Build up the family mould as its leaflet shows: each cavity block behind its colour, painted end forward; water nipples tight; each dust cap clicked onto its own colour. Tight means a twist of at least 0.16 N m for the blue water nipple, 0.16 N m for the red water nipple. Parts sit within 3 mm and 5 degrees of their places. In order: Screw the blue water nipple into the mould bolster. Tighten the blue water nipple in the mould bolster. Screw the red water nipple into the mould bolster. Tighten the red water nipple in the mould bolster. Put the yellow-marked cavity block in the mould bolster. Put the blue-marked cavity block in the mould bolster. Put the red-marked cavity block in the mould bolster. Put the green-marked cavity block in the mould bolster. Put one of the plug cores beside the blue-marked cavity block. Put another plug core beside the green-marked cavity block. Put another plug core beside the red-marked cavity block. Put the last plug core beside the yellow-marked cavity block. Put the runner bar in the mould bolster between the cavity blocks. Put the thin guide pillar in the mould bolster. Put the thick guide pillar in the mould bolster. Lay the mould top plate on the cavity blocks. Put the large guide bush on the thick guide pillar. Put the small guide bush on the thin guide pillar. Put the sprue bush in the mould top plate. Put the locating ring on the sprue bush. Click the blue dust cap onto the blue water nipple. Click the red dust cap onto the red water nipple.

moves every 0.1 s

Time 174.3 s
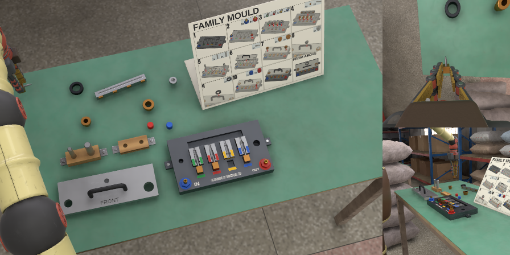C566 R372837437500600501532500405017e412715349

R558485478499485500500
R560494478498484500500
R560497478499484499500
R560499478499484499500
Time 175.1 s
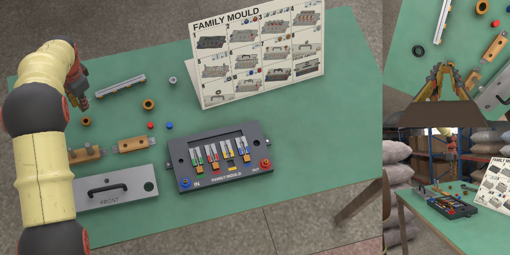C566 R422831418499600500571501429017e439691339

R559498478500484499500
R559499477500484499500
R559498477499484499500
R559498477499484499500
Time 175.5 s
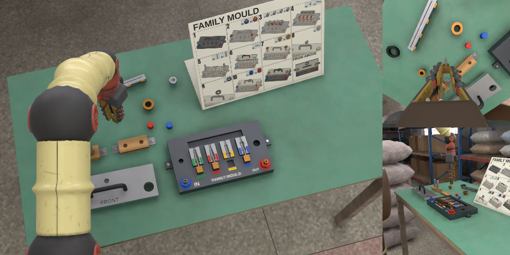C566 R451831407499600500587501451017e452686334

R559498478500484499500
R560498477500485499500
R560498477500485499500
R560498478500484499500
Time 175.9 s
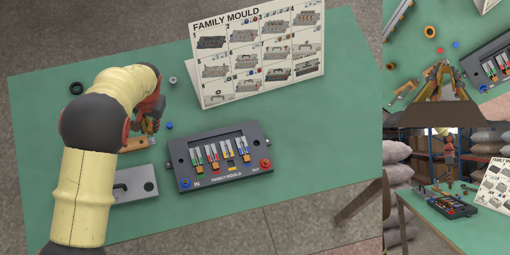C566 R477831397499600500596501473017e465683329

R559498478500484498500
R559498478500484498500
R559498478499484499500
R560498478499485499500
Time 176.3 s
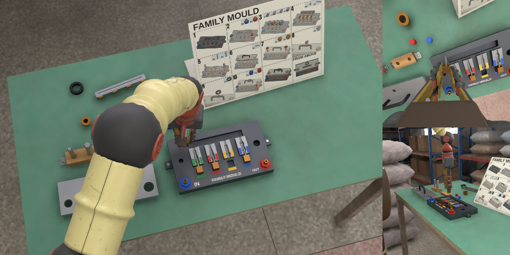C566 R503831388499600500600501497017e479682325

R560499478500485499500
R558500478500485499500
R554502480500486499500
R539508486500490498500
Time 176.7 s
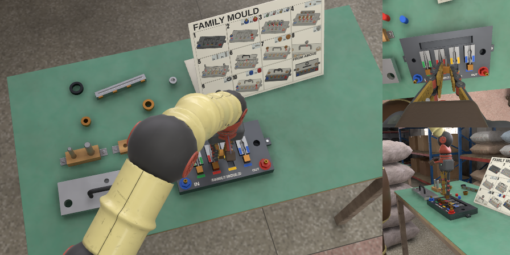C566 R528832378499600500598501519017e492683320

R522513492500494498500
R508509497
hold
hold
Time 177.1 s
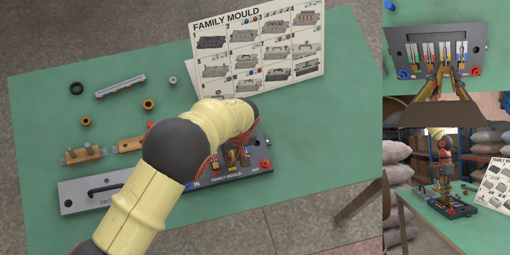C566 R534837376501600499597500524017e495686321

hold
R500504498500499501500
R500509499
R500510499
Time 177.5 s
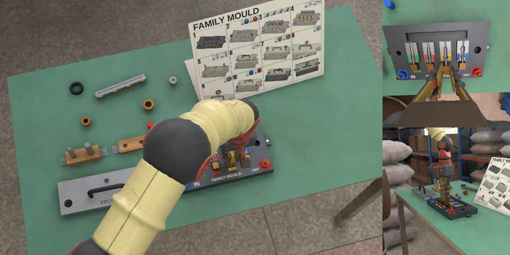C566 R533839376500600499597500525017e496688322

R500507499
R500506499
R500507499
R500504499
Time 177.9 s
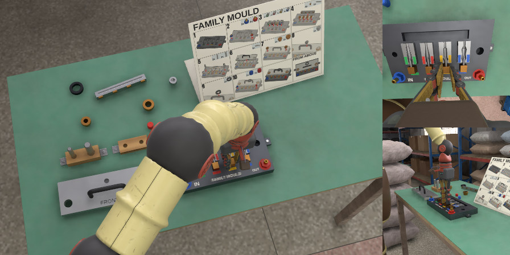C566 R533843376500600499597500525017e497690323

hold
hold
R500499498500500500512
hold
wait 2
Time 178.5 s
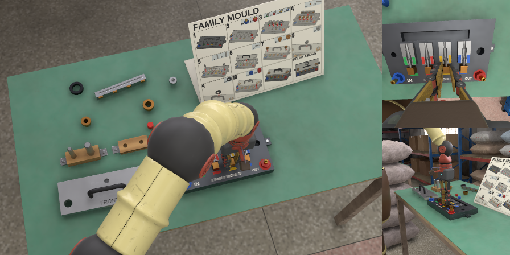C566 R534843376500600499597500525020e498691323

hold
hold
hold
hold
hold
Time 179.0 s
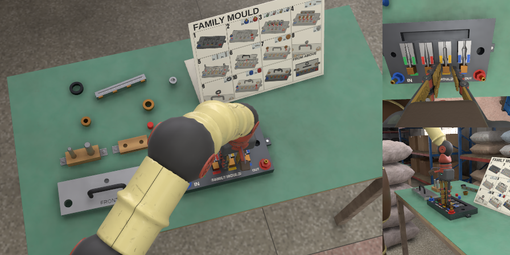C566 R534843376500600499597500525029e497691323

hold
R499499499
R498499499
hold
hold
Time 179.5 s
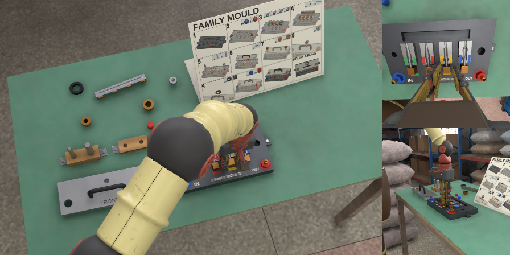C566 R533843376500600499597500525029e497691324

hold
R499488500500500500513
R495478503500502500500
R482476513501508500500
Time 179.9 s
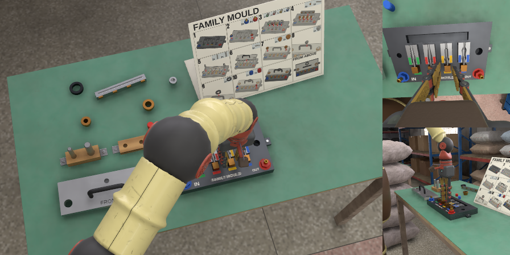C566 R532838378500600499598500522032e496688322

R467481523500515500500
R459489530500519500500
R457495533500520500500
R456499533500521500500
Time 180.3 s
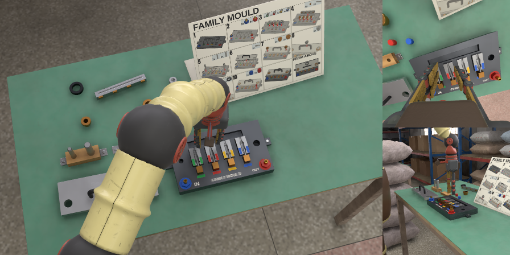C566 R516834389500600499600500498042e486686327

R456499532500521501500
R456498532501521501500
R456497532501521501500
R455498533501520500500
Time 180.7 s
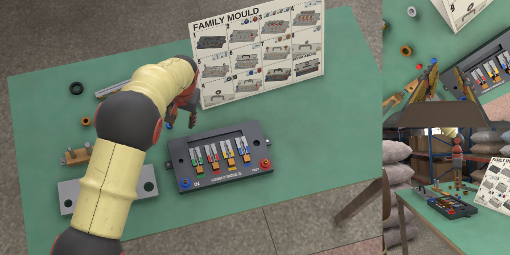C566 R495834406500600499593500463042e476689335

R455499533501520500500
R455498533501521501500
R456497533501521501500
R456498532501520501500
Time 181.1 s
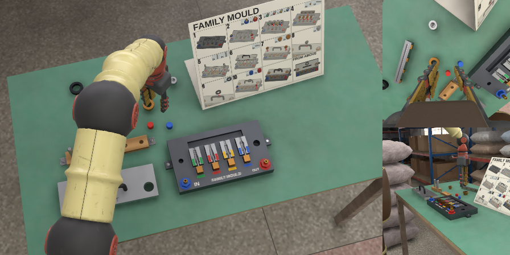C566 R476834421500600499577499436042e465695342

R456498532501520500500
R455498532501521500500
R456499533501521501500
R458503531501520501500
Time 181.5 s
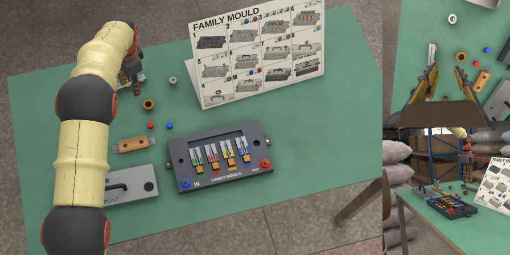C566 R459834434500600499557499418042e455703350

R462507527501517500500
R474512518501512500500
R487514508501506501500
R496508502501502501500
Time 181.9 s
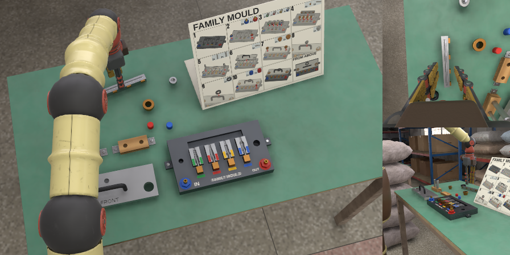C566 R447841444500600499540499408042e449712355

R500501499
hold
hold
R501506499
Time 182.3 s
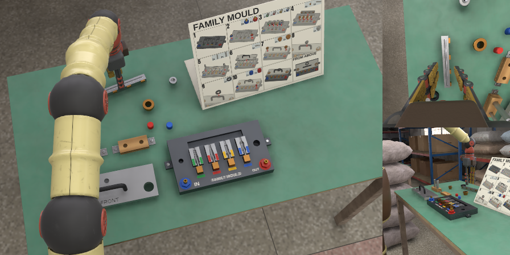C566 R447841444500600500540500408042e449713356

R503514500
R502518499
R501514499
R500506499
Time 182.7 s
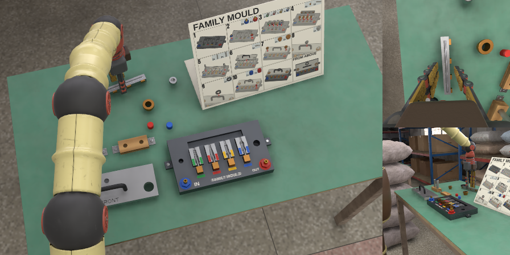C566 R448848444500600499540499408042e450718357

R500500498
hold
R500498498501500500468
hold
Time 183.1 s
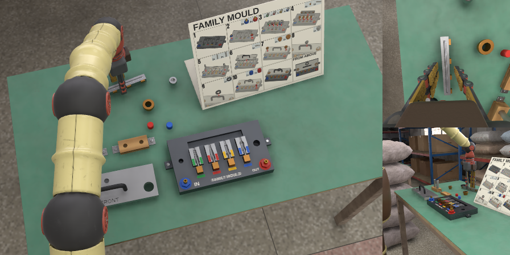C566 R448848444500600500540500408042e450718357

R500498499500500500500
R499498499
hold
hold
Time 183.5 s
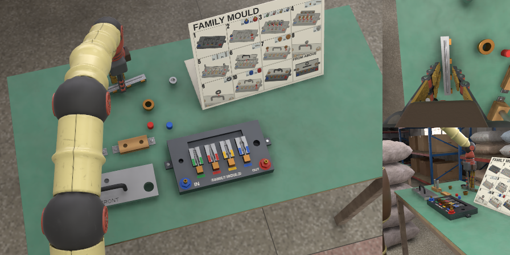C566 R448849444500600500540500408027e450718358

hold
hold
hold
hold
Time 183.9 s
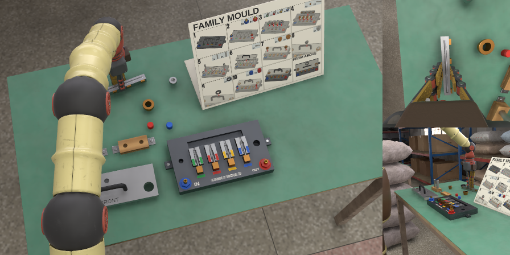C566 R448849444500600500540500408019e450718357

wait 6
R500497499
hold
hold
R501486498
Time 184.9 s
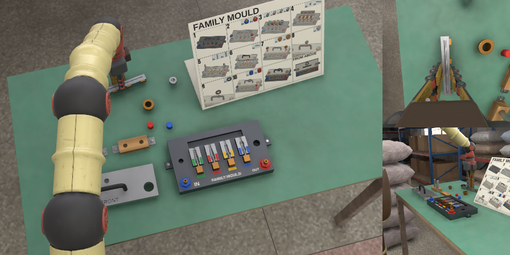C566 R448849444500600500540500408019e450718357

R504475495
R515463488501501500500
R527460477500502500500
R538468468500503500500
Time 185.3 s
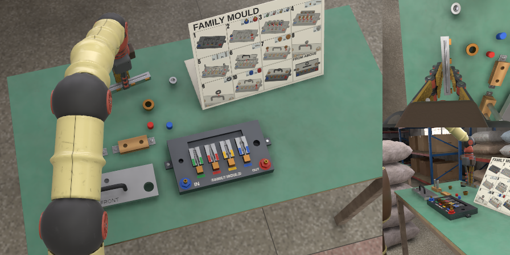C566 R452839440500600501539501408019e453706352

R545480463499503500500
R547490461499503500500
R547493463499503500500
R548496462499503499500
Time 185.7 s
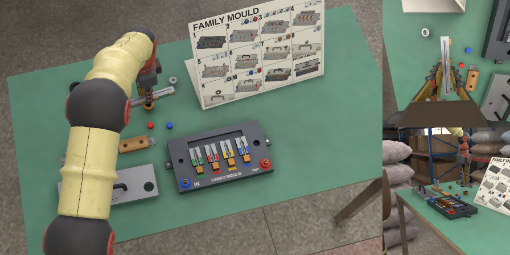C566 R474832423499600501535501406019e463694342

R549496462499503499500
R550496463499504499500
R551496466499504500500
R552497469499503500500
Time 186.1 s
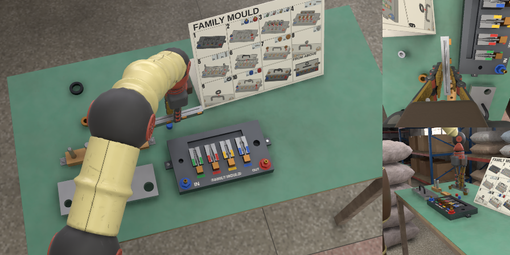C566 R495832407499600500530500404019e475689335

R554497472500503499500
R554498477500503499500
R549501483499503499500
R534507490
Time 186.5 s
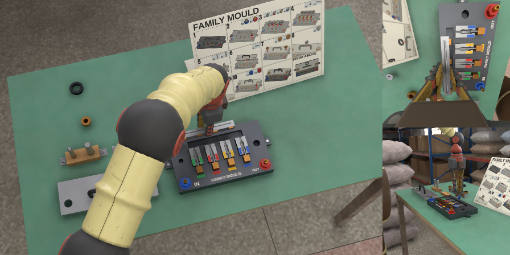C566 R518833397499600500525500403019e486689330

R517512495500501499500
R505508498
hold
hold
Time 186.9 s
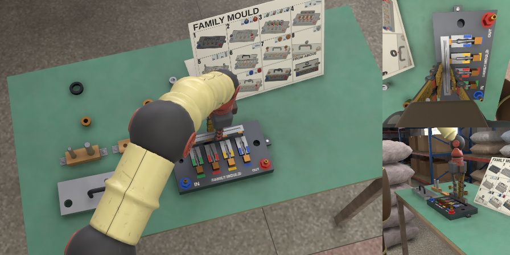C566 R522837396500600499525499403019e489692331

Re504500508
hold
hold
R500502499
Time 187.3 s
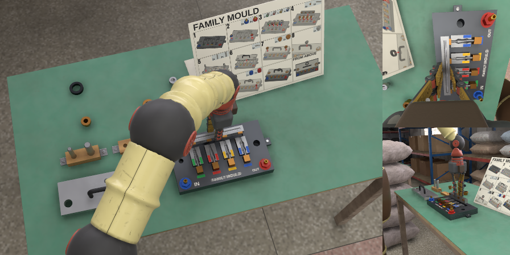C566 R522837396500600499524499403019e490691332

R499506499
R499507499
R500505500
R500504499
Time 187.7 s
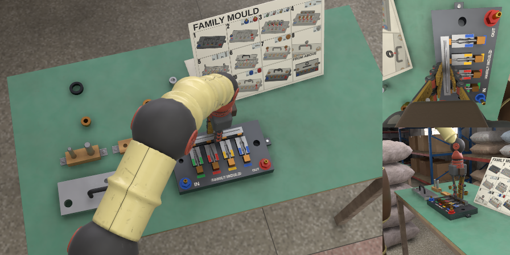C566 R522841396500600499525499403019e490694333

R500503498
R500501499
hold
hold
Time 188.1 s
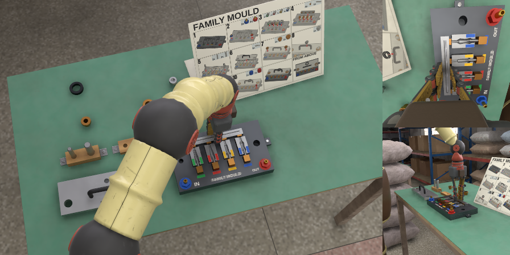C566 R522843396500600499524499403019e491695334

R499498499501500500511
hold
hold
hold
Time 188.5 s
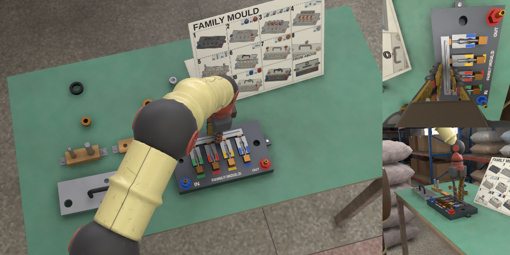C566 R522843396500600500524500403020e491695334

R500499498
hold
hold
hold
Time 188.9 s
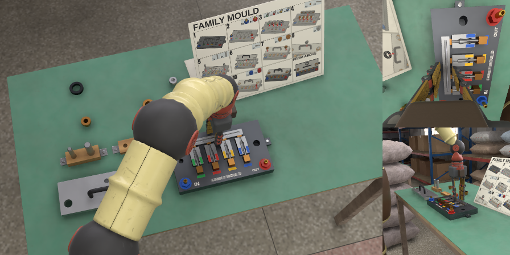C566 R522843396500600500524500403030e491695334

R499488498500500500505
R497476498
R489461498500497500500
R478454495500495500500
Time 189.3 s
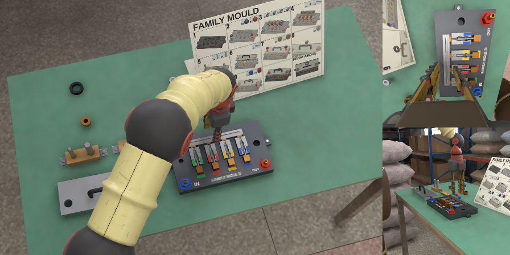C566 R519832396500600500527500404035e488689330

R464458494500492500500
R452469492500489500500
R445481491499487500500
R442489491499486501500
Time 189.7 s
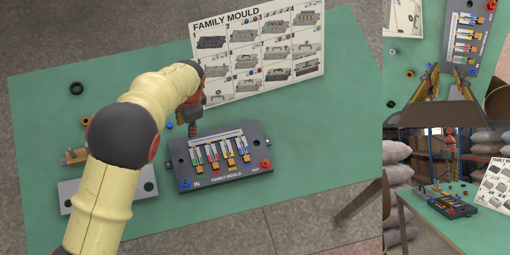C566 R498820393501600500542500409035e476677323

R441495491499486501500
R441497491500486501500
R441498490500486501500
R441499490500486501500
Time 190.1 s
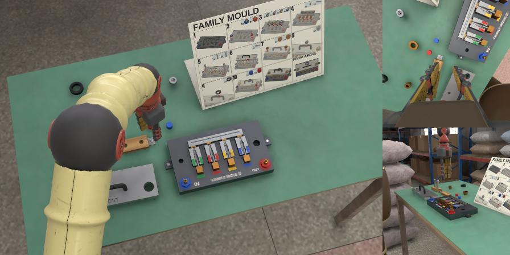C566 R473820390501600500560500420035e463673320

R441499490500486501500
R441499490500486501500
R441499491500486501500
R441499491500486501500
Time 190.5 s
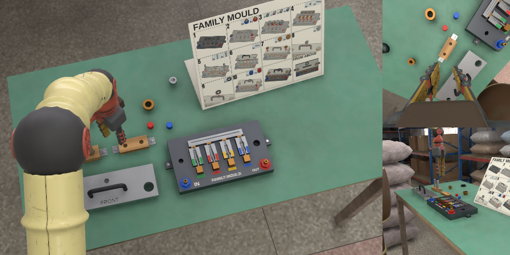C566 R448820387501600500576499434035e451671318

R441498491500487501500
R441499490499487501500
R443501490499487501500
R449505491500488502500
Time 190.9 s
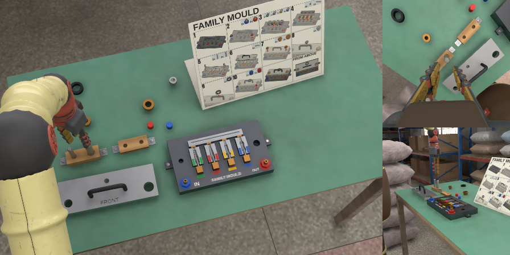C566 R426820384501600500586499448035e439671317

R464510494500491502500
R480513497500495501500
R493509498500498501500
hold
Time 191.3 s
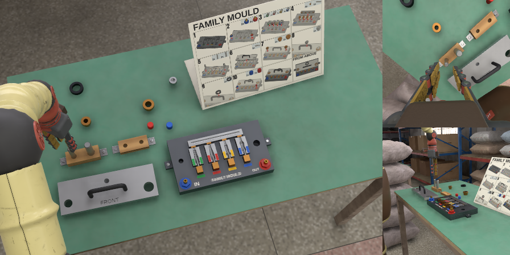C566 R415825383501600500590499456035e433674319

R501498499
hold
hold
hold
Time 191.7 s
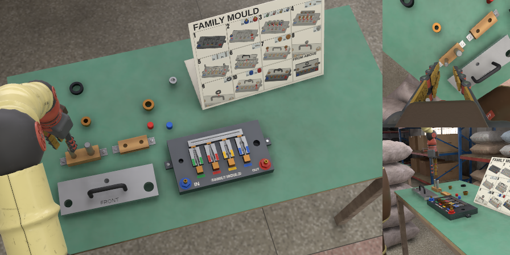C566 R415825382500600500590500456035e434674319

R500499500
R500499500
hold
hold
R502506500
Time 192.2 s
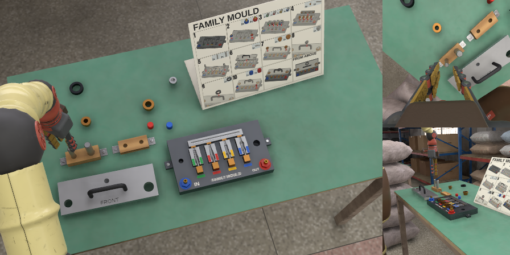C566 R415825383500600500590500456035e434674319

R502514500
R502519500
R501518500
R501516499
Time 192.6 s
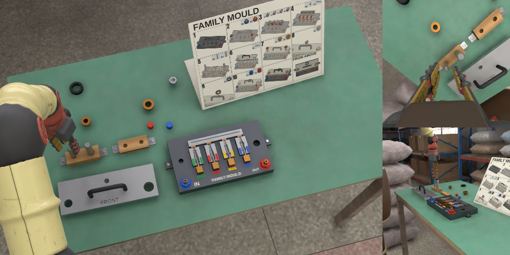C566 R416832383500600500590500456035e433679323

R500514498
R500507498
R500501499
hold
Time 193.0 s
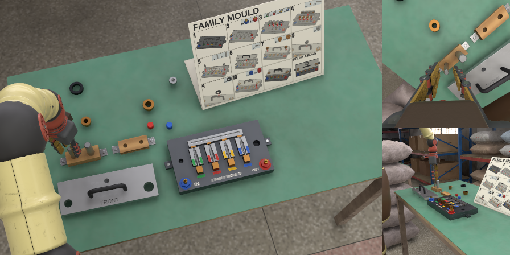C566 R416837383500600500590500456035e432681326

R501498498500500500471
hold
R500499499
hold
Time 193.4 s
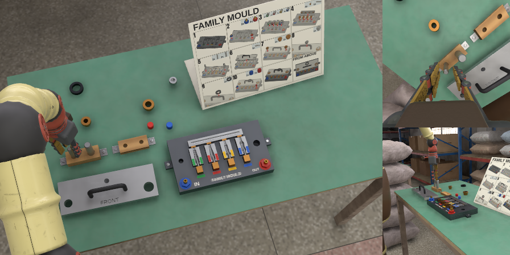C566 R416837383500600500590500456035e432681326

hold
hold
hold
hold
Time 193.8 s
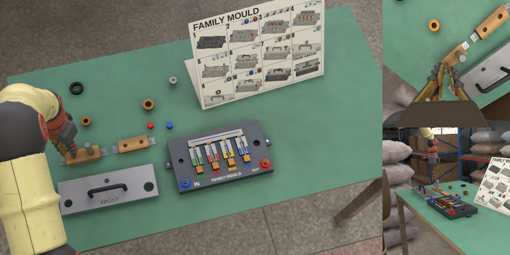C566 R416837383500600500590500456012e432681326

hold
hold
hold
hold
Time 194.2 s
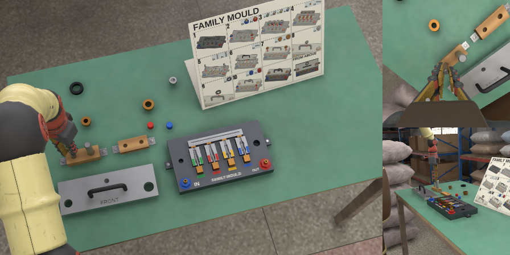C566 R416837383500600500590500456011e432681326

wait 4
R500497499
hold
hold
hold
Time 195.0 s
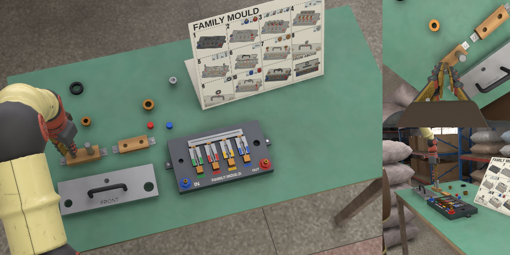C566 R416837383500600500590500456011e432681325

R501486498
R501473498
R503457499
R507449499500498500500
